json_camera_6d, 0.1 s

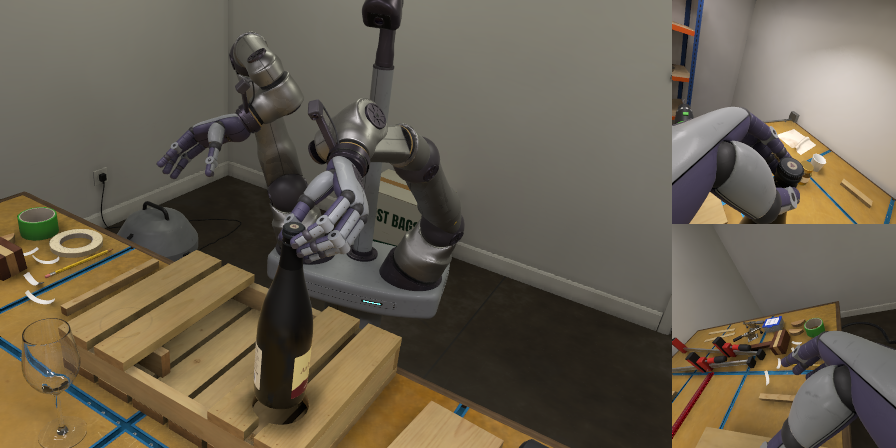R -302 -114 1271, -39 83 -40, -84 -14 53, 106, tips 16 -12 136, 28 115 137, 6 116 138, -18 116 134. L -57 18 851, -71 67 -24, -57 -33 75, 22, tips 14 -33 136, 24 -73 138, 6 -72 138, -13 -69 134. Camera 800, 8 -88 -46
{"right": {"position": [-0.302, -0.114, 1.271], "rotation": [-0.381, -0.539, -0.751, -0.839, -0.140, 0.526], "gripper": 0.106, "thumb": [0.016, -0.012, 0.136], "index": [0.028, 0.115, 0.137], "middle": [0.006, 0.116, 0.138], "ring": [-0.018, 0.116, 0.134]}, "left": {"position": [-0.057, 0.018, 0.851], "rotation": [-0.426, -0.667, -0.612, -0.566, -0.331, 0.755], "gripper": 0.022, "thumb": [0.014, -0.033, 0.136], "index": [0.024, -0.073, 0.138], "middle": [0.006, -0.072, 0.138], "ring": [-0.013, -0.069, 0.134]}}

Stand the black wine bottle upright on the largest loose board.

{"right": {"position": [-0.303, -0.115, 1.271], "rotation": [-0.381, -0.539, -0.751, -0.839, -0.140, 0.526], "gripper": 0.106, "thumb": [0.016, -0.011, 0.136], "index": [0.028, 0.115, 0.137], "middle": [0.006, 0.116, 0.138], "ring": [-0.018, 0.115, 0.134]}, "left": {"position": [-0.055, 0.015, 0.851], "rotation": [-0.424, -0.668, -0.611, -0.567, -0.330, 0.755], "gripper": 0.008, "thumb": [0.026, -0.066, 0.123], "index": [0.022, -0.053, 0.131], "middle": [0.005, -0.061, 0.133], "ring": [-0.013, -0.069, 0.134]}}
